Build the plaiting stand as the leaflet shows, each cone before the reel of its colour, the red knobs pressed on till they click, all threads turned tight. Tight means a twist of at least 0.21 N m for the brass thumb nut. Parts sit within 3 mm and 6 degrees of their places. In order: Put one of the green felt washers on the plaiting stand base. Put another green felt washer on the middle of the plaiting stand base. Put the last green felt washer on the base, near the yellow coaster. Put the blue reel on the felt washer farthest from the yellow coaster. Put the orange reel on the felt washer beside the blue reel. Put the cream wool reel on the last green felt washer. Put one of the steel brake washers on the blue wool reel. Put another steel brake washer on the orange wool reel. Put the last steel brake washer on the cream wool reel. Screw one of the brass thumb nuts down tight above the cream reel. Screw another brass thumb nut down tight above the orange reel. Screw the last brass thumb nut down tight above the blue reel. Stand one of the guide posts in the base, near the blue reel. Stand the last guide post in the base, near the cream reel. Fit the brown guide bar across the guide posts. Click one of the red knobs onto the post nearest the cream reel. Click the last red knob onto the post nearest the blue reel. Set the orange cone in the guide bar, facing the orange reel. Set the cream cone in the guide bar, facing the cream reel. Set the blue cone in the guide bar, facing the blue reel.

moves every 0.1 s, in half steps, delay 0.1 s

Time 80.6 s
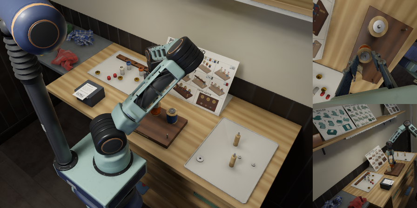C544 R500744505500600500508500400045e524628435

R509440490500502500500
R519434477500504500500
R535458450500508500500e501474436
R554490427498512501503
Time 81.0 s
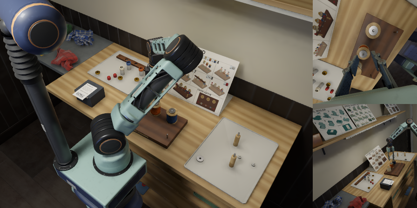C544 R503731502500600501506501400045e522622428

R567518413498516501500
R571534407500516500500
R571540405500516500500
R571538405498516501500
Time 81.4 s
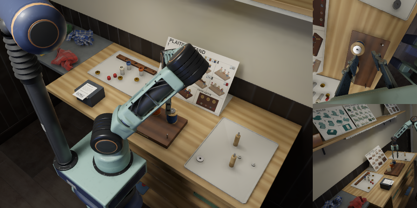C544 R517736483500600501495501400048e524619411

R574540402498516501500
R571540405500516500500
R572540404499516498500
R572538404499516498500
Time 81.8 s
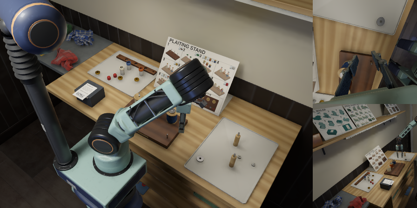C544 R535746459500600501481501402048e525620392

R570538408500516500500
R561536418500514500500
R551536435497512499500
R538536451497510499500
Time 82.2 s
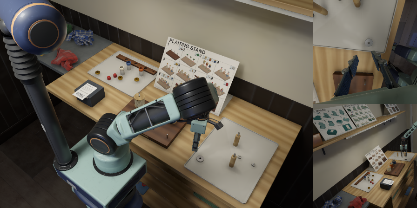C544 R547753442499600501472501404048e526623382

R522532471
R510526487
R501516497
hold
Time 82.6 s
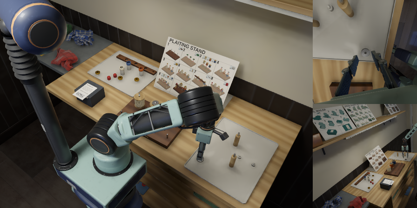C544 R552760437499600500469500405048e529628379

hold
hold
R501510497
R501524497
